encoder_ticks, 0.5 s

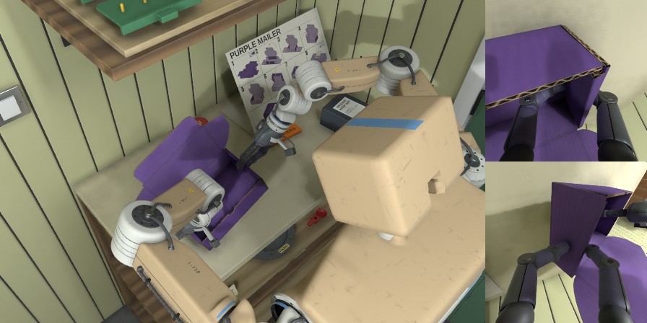R joints 105 31 -101 95 -53 10 67, 483 -104 141, 23 47 -86, -11 88 45, 12, tips 0 -4 140, 0 25 148. L joints 101 8 -116 92 -58 -16 82, 484 98 25, 40 -7 -91, 3 100 -6, 4, tips 0 14 146, 0 -7 142. Torso joints 483. Base. Camera -123 451 1053, 50 -45 -74, -67 -75 0
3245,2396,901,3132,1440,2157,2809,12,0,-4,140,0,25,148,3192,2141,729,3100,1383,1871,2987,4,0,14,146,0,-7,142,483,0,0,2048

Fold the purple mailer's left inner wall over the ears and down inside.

3240,2392,852,3141,1429,2112,2811,0,0,-11,143,0,1,139,3190,2135,724,3095,1377,1870,2988,0,0,-1,139,0,10,133,483,0,0,2048
